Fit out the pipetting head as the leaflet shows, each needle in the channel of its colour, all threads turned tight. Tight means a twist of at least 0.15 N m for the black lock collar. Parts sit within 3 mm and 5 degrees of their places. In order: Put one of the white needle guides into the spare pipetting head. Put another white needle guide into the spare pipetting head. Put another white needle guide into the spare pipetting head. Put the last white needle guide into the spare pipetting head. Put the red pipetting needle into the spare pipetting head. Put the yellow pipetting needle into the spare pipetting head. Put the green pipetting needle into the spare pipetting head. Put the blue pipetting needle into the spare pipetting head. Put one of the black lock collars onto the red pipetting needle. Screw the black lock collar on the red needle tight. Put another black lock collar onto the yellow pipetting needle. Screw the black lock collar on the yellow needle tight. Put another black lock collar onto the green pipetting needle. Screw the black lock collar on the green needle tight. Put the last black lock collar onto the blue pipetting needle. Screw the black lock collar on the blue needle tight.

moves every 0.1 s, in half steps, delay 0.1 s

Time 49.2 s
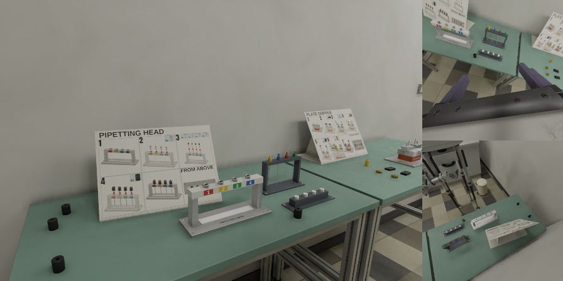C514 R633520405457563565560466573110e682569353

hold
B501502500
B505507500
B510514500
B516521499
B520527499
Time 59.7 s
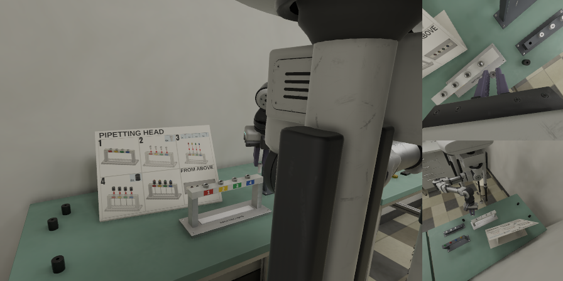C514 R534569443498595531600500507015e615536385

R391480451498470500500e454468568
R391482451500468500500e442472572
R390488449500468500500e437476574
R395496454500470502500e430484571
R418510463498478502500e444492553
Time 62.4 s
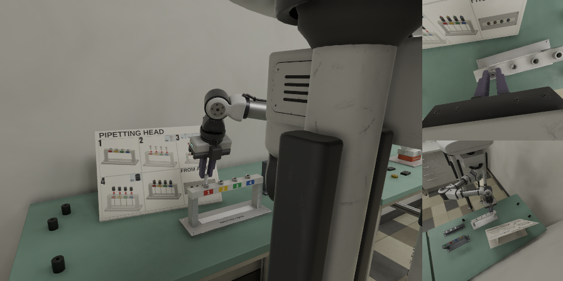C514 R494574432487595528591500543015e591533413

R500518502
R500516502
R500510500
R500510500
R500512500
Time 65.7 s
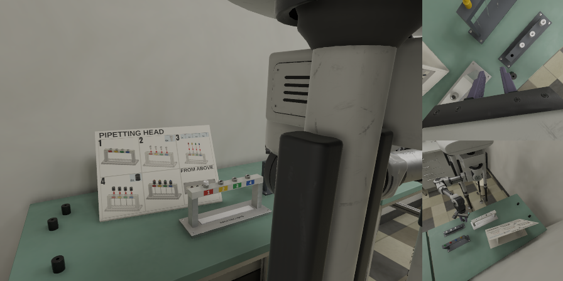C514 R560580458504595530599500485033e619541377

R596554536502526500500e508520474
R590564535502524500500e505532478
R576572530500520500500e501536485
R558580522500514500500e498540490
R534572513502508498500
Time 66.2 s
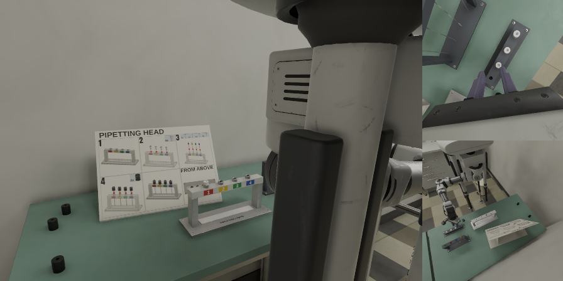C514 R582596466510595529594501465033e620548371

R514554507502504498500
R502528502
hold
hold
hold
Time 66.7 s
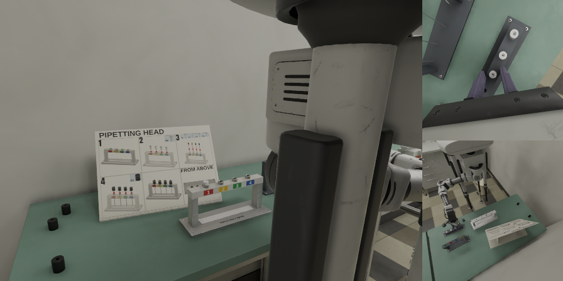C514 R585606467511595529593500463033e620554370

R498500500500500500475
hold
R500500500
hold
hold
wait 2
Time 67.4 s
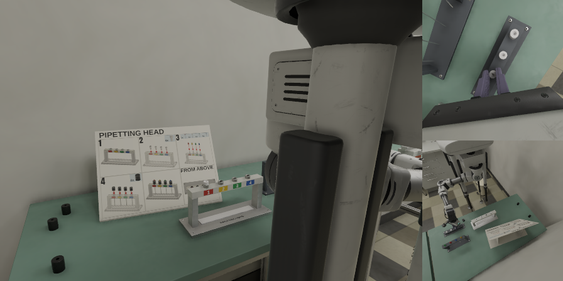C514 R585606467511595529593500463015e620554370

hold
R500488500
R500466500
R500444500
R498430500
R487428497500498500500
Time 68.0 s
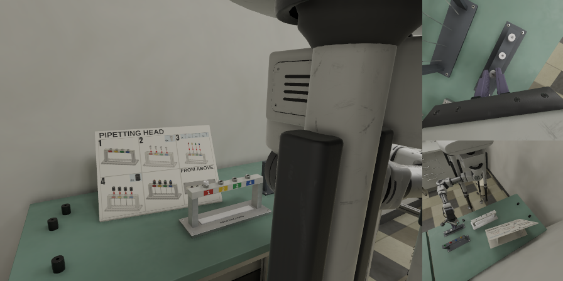C514 R585598467512595529593500463015e620551370

R469436489500492500500e500464510
R444444478498486500500e500466510
R422448470498480500500e497472515
R407452468500476500500e494474520
R402456465500476500500
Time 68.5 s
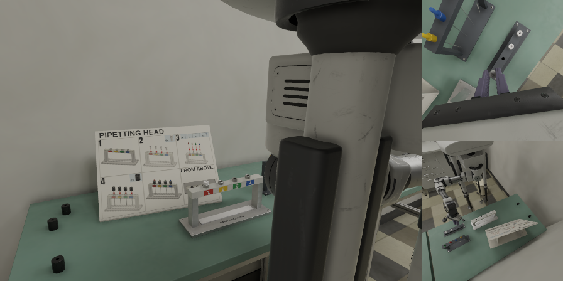C514 R572582463508595530596500473015e620543373

R402462465500476500500
R399464463498476500500
R398468464498474500500
R398468464498474502500
R398472464500474502500e472476549
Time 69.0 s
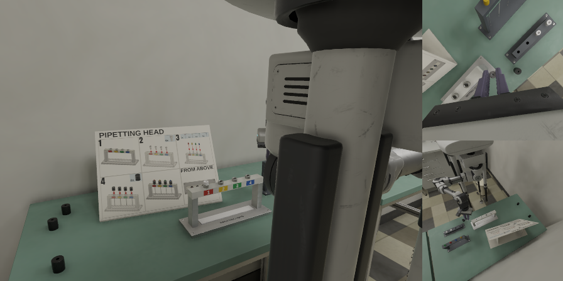C514 R547573453502595531600500494015e617537381

R397476462500474500500e469468552
R395480462500474500500
R393484462498474500500
R397494462498474500500
R401506463500476500500e452490560
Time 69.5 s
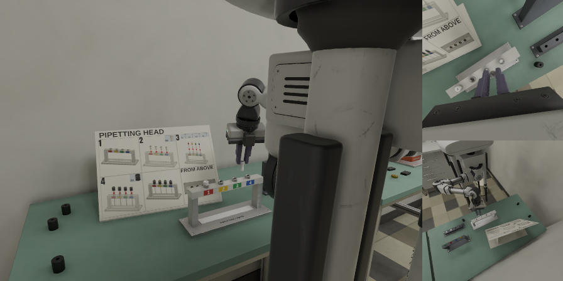C514 R520567444495595530599500517015e608532396

R420520471500480502500e459498546
R449530481500488502500
R475530491500494502500
hold
R498504500
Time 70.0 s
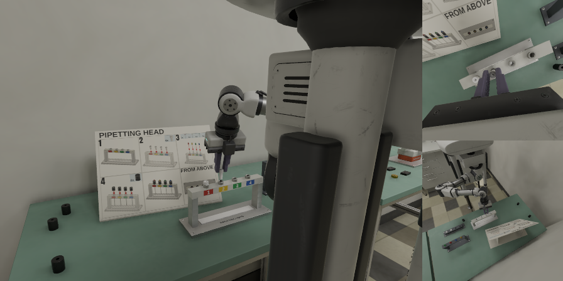C514 R505573438491595530596500529015e599532406

hold
hold
R500502500
R500506500
R500510500
R500512500
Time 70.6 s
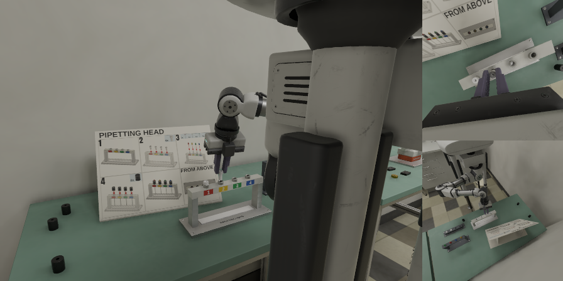C514 R505573438490595530596500529015e599532406

R500512500
R500514500
R500516502
R500514502
R500510500500500500500
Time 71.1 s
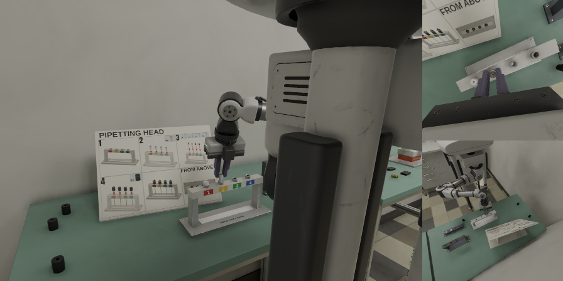C514 R505576438490595529596500529015e599534406

R500512500
R500512500
R500512500
R500508502
hold
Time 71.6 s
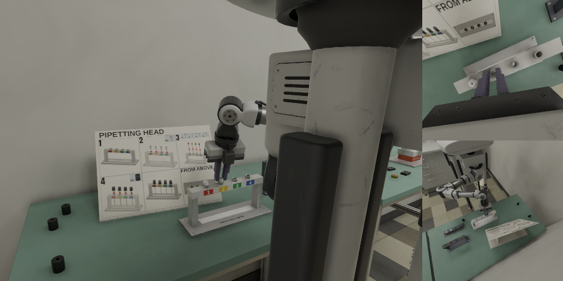C514 R505579438491595529596500529015e599536406

hold
R500500500
hold
hold
hold
R500500500500500500518
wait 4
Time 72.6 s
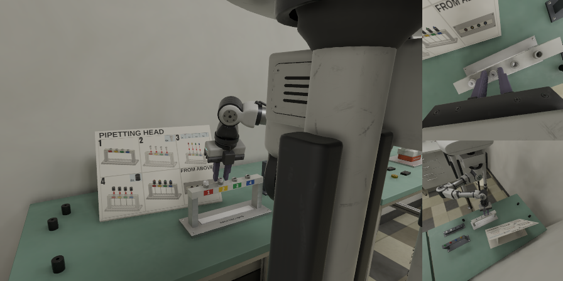C514 R505579438491595529596500529030e599536406

hold
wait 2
R505482503
R514464507500504500500
R543456517500510500500
R574462527500516500500
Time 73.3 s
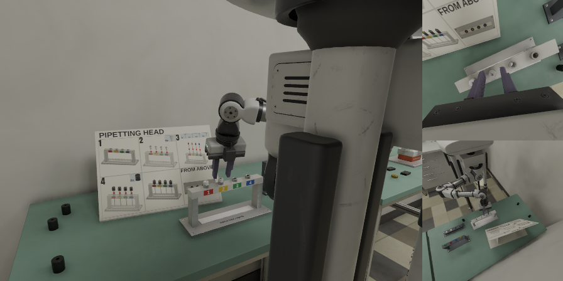C514 R507576439491595530596500528033e600534406

R596476536500522500500e550496440
R606490542500526500500e549502436
R608502543502526500500e545506435
R608510541502526500500
R607514540500524498500
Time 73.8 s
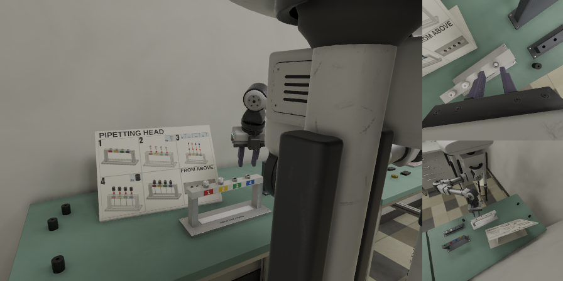C514 R530571448496595531600501510033e611534391

R608518541500524498500
R608524541502526500500e524512452
R605526540502526500500
R605530540502524500500
R601536541502524500500
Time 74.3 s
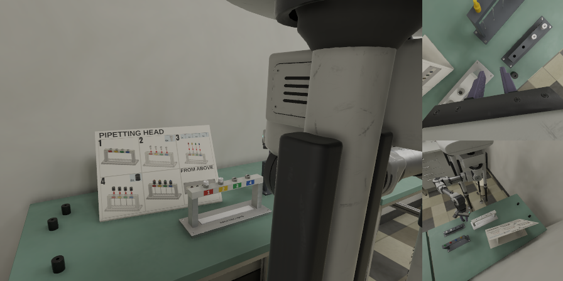C514 R557576458504595531599500488033e618538378

R601542539500524500500
R598546535500524500500e507518478
R594554534502522500500
R587562534502520498500
R572574529502518498500
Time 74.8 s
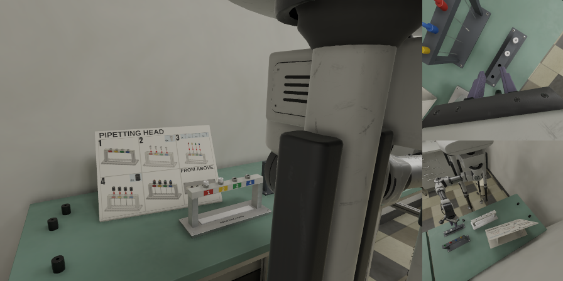C514 R582587468510595530595501468033e620544372

R556580522500514500500
R534570513500508500500
R514552507
R502528502
R500510500
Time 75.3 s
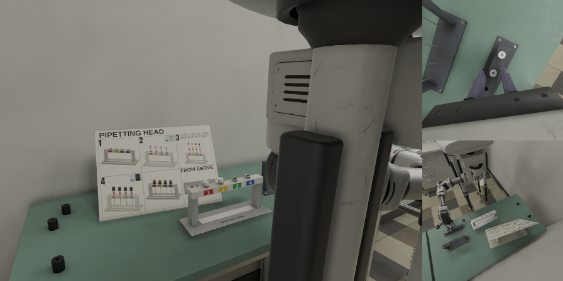C514 R595604473513595529591500459033e619553371

hold
hold
R498500500500500500475
hold
hold
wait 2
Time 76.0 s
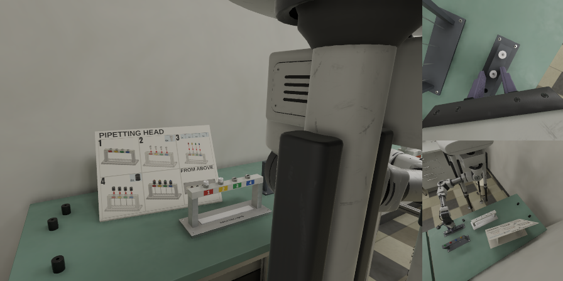C514 R595606473513595529591500459033e619554371

hold
hold
hold
R500496500
R500476500e504482499
R500450500e505468503
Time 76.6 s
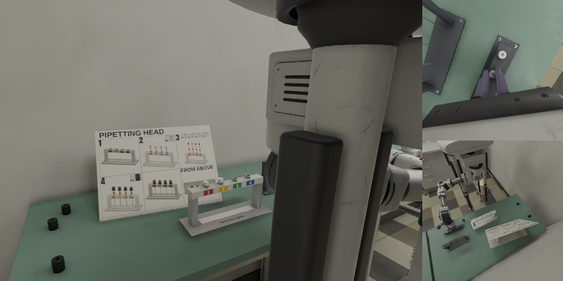C514 R595606473513595529591500459015e619554371

R498418498e505456505
R489398496500498500500e504448507
R466396487500492500500e502448508
R440408479500488500500e500452508
R418426471500482500500
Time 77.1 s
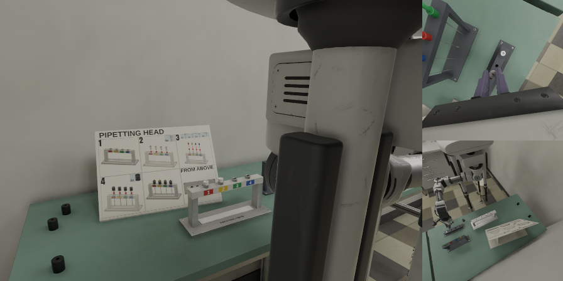C514 R590583471512595530592500462015e620543372

R407442468500478500500
R398456464500476500500
R393466460498476500500
R391474461500476500500e486480530
R389480461500476500500e485482534
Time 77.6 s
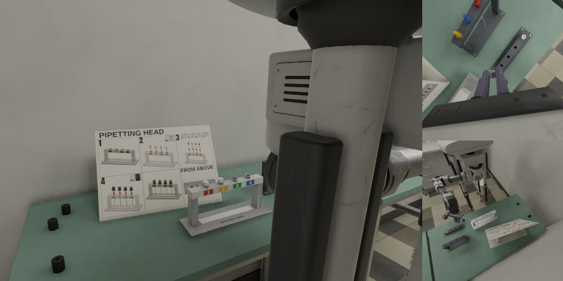C514 R565570462507595532598500480015e619537376

R388486459500476502500e480486539
R388488459498476502500e479486544
R388498459498474500500e473490551
R386500460500474500500e468490556
R389510461500476502500e464496557
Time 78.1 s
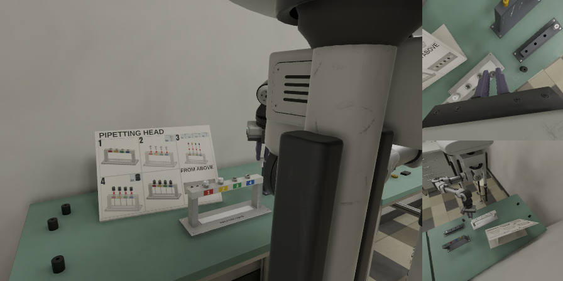C514 R540567453500594533600500499015e614532386

R398516464500478502500
R424526472500482500500
R451528482500488500500
R477518491
hold
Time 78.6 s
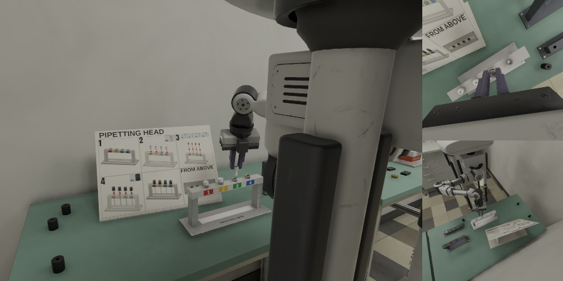C514 R517572445495594533599500517015e606533399

hold
R500500500
hold
R500504502
R500508502
R500512502
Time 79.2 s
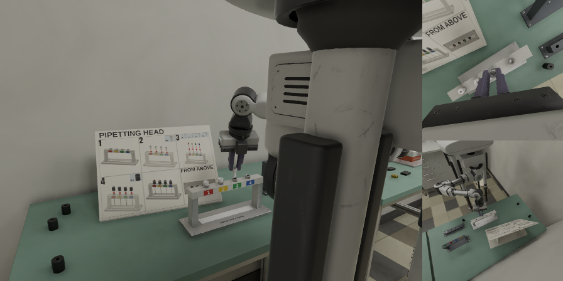C514 R517573444494594533599500517015e605534399

R500512502
R500512500
R500514500
R500512500
R500510500
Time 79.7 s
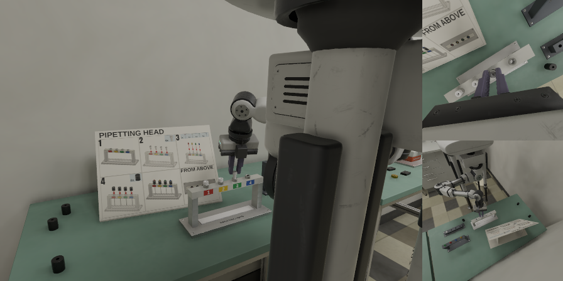C514 R517576444494594532599500517015e605535399

R500512500
R500512502
R500512502
R500510502
hold
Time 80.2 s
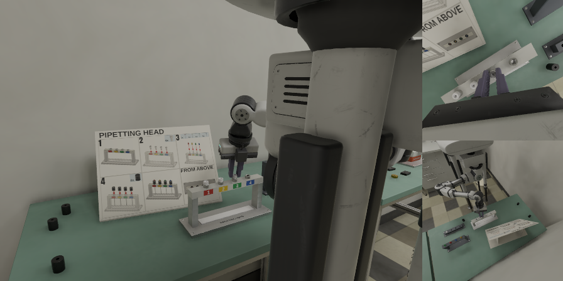C514 R517579444494594532599500517015e606537399

hold
R500502500500500500518
hold
hold
hold
hold
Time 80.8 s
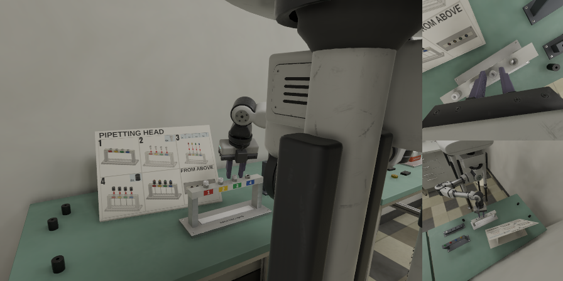C514 R517579445494594532599500517033e606537399

R500500500
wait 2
R504480501
R513460505500502500500e505476493
R543454517500508500500e517476476
R572462527500516500500e530484459
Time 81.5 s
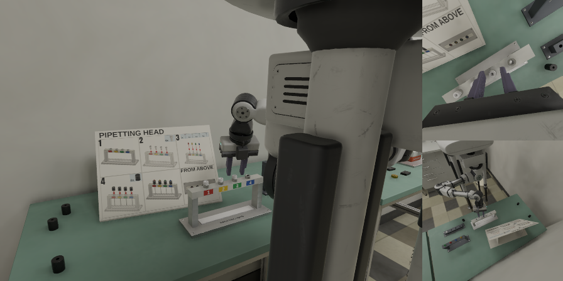C514 R518576445494594533599500516033e606535398

R594478536500520500500e535494447
R603490540500522500500
R606502542500522500500
R605508540500522500500
R605514540500522500500e521510456
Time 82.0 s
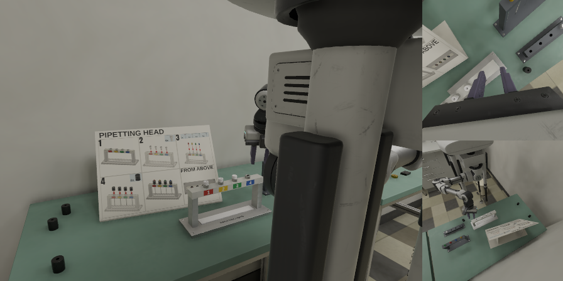C514 R541571454500594533600501500033e614535386

R605518540500524500500e520510461
R605522540500524500500e517510465
R603528540500522500500e514512470
R603534538500522498500
R601534539502520498500
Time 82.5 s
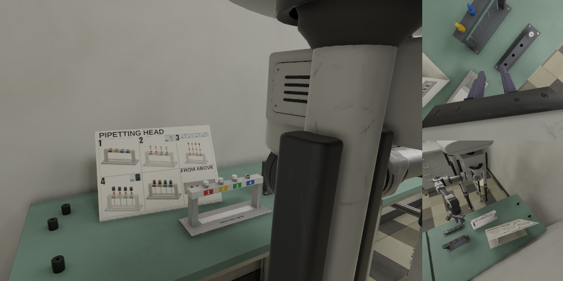C514 R567576464506595532598501480033e619538376

R599540537502520500500
R596548536500520500500
R592556535500520500500e501520494
R586564534502520500500
R572574529502516500500
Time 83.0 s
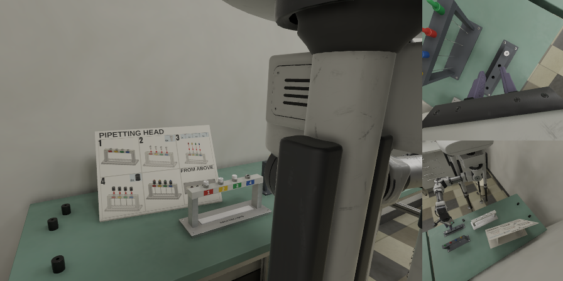C514 R592587474511595530593501463033e620544373

R554580523500512500500
R530568514
R512552506
R502528500502500498500
hold
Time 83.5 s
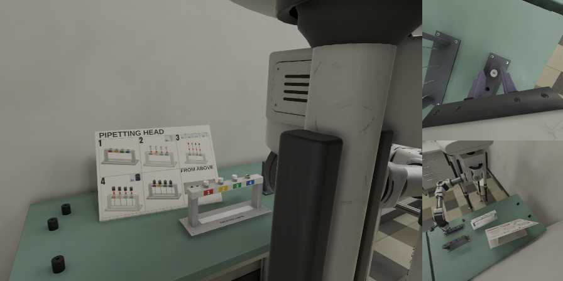C514 R604604478514595529589501455033e619552374

hold
hold
hold
R500500500500500500475
hold
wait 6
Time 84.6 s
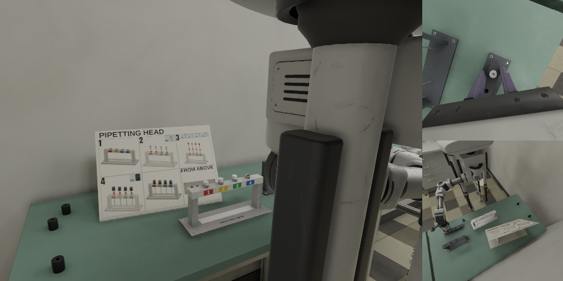C514 R605606478515594529589500455033e619553373

hold
hold
R500496500
R500476500
R500452500
R498426498e506458501
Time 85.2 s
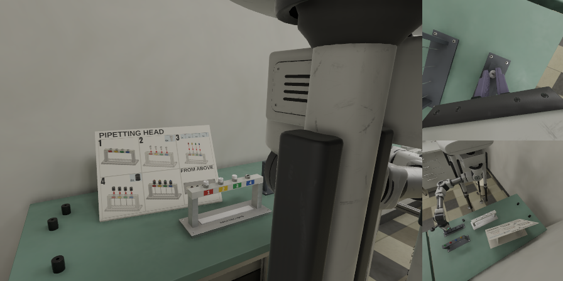C514 R605604478515594529589500455015e619552373

R491414498e505452503
R469414489500494500500e504452501
R440424479500488500500
R417440469498484500500
R406450466498480500500
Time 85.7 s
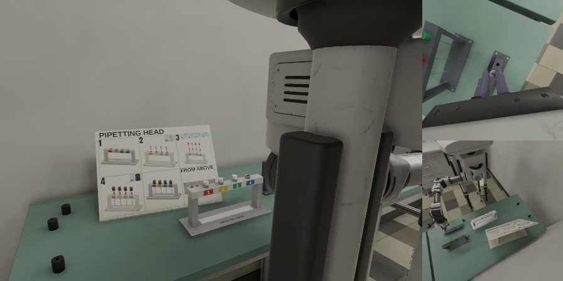C514 R599584476514594530591500458015e620542373

R398458465498480500500
R396466464500480502500e496482511
R393470462500478502500e493480514
R393476460498478500500e491482523
R391480461498478500500e488490529
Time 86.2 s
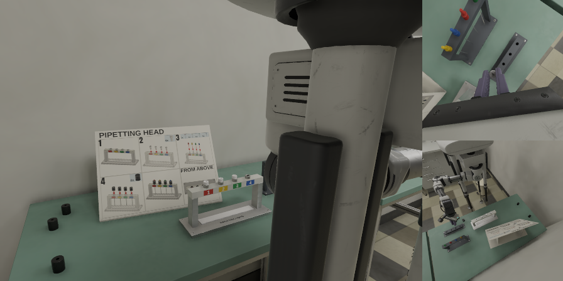C514 R573574467508594532597500475015e619537375

R391482463500478500500e485490534
R391488461500478502500e482488537
R391490461498478500500
R393498462498478500500
R398506464500480500500
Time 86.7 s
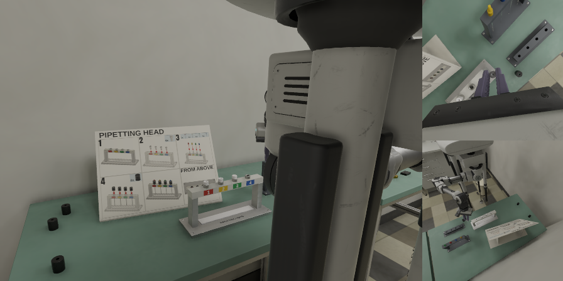C514 R548569458503594533600500492015e615533385

R422516472500484502500
R451522482500490502500
R478516493e492500510
R493506497500498500500
R500500500
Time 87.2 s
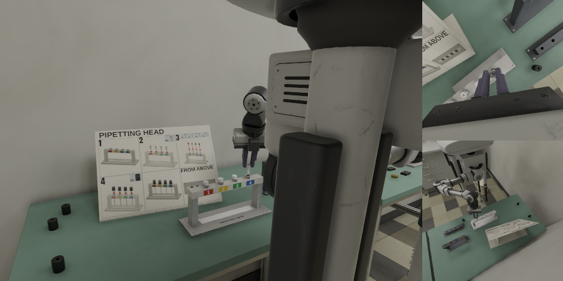C514 R528573451498594533600501505015e610534393

hold
hold
R502504500
R502508500
R502512502
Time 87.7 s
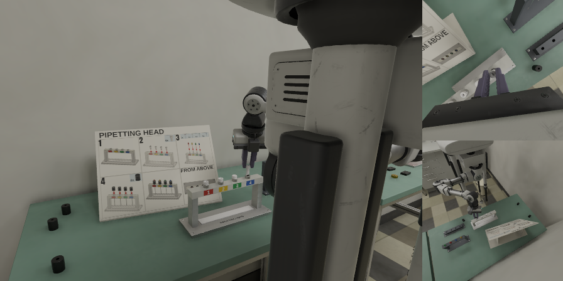C514 R528573451498594533600500506015e610534393

R500512502
R500510500
R500510500
R500512500
R500512500
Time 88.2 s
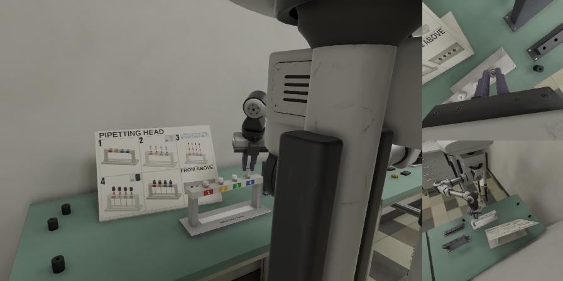C514 R529576451498594533600500506015e610536393

R500512500
R500510500
R500510500
R500510500
hold
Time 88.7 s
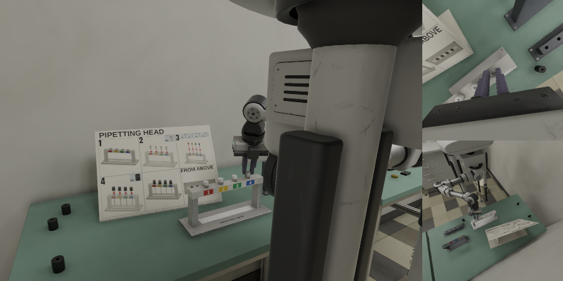C514 R528579451498594533600500506015e610537393

hold
hold
R500502500500500500518
hold
hold
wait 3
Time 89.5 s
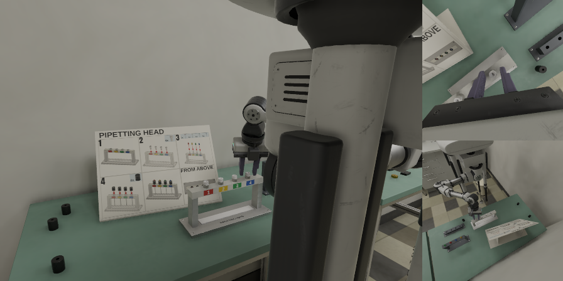C514 R528579451498594533600500506033e610538393

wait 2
R503480505
R511460512500502500500
R528446535500506500500
R544446560500510500492
R557452580500512500500e497472503
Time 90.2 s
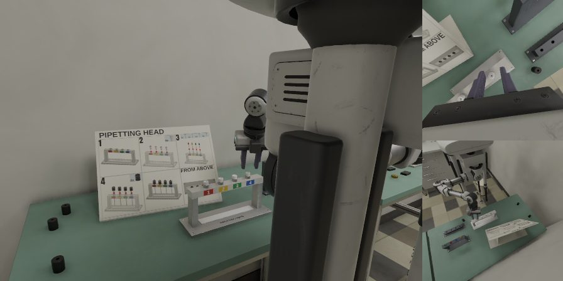C514 R531573454498594533600500504033e610535393

R562462584500514500500e492474508
R567470588500514500500e489482513
R567478589500514500500e489492515
R567490589500514500500e485490518
R562502583502514500500
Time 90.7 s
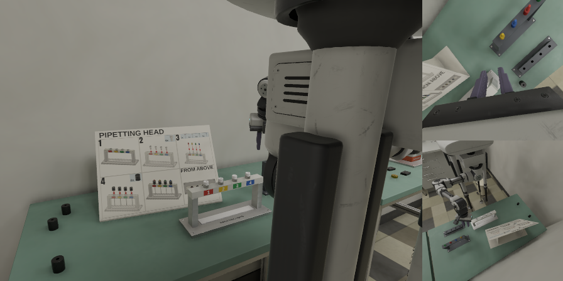C514 R547564475502595532600501492025e608530395

R547516563502510500500
R530524541502506500500
R514520517
hold
hold
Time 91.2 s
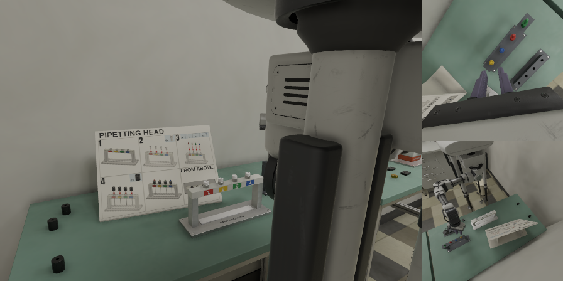C514 R557567489504595532599501485025e606531398

hold
R515492513500502500500
R535488529502506500500
R560500548502510500500
R575520561502512500500e492502510
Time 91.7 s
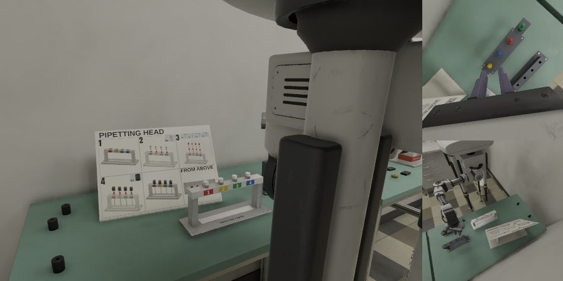C514 R561566492505595532599500483025e606531399

R575544561502512500500
R562558550503510497500
R537560529
R515548511
R500528502
